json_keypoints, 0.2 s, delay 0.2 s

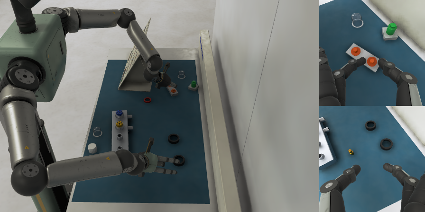R 523 -237 1041, 24 67 -71, 94 -34 1, 46, tips 0 -32 144, 23 102 129, 0 31 146, -23 102 129. L 601 363 979, 45 56 -69, 77 -64 -2, 23, tips 0 22 145, 23 -96 135, 0 -19 147, -23 -96 135. Base. Camera 583 -1103 2095, -3 75 -66, 100 2 -1
{"right": {"points": [494.2, -317.3, 1126.1, 492.4, -226.3, 1041.3, 554.2, -248.4, 1041.7], "thumb": [0.0, -32.4, 144.4], "index": [23.0, 102.4, 129.0], "middle": [0.0, 31.0, 146.2], "ring": [-23.0, 102.4, 129.2]}, "left": {"points": [546.7, 295.1, 1062.0, 617.5, 348.6, 978.4, 584.1, 376.5, 979.3], "thumb": [0.0, 21.7, 145.1], "index": [23.0, -95.7, 135.1], "middle": [0.0, -19.5, 146.6], "ring": [-23.0, -95.7, 135.1]}, "base": [0.0, 0.0, 0.000]}

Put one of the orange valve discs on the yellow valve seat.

{"right": {"points": [494.2, -317.4, 1126.0, 492.1, -226.3, 1041.2, 554.5, -248.6, 1041.5], "thumb": [0.0, -32.7, 144.4], "middle": [0.0, 31.6, 146.2], "ring": [-23.0, 102.4, 129.1]}, "left": {"points": [553.2, 303.1, 1031.2, 623.9, 356.6, 947.6, 590.5, 384.5, 948.5], "thumb": [0.0, 21.6, 145.3], "index": [23.0, -99.5, 131.6], "middle": [0.0, -19.8, 146.7], "ring": [-23.0, -99.5, 131.6]}}
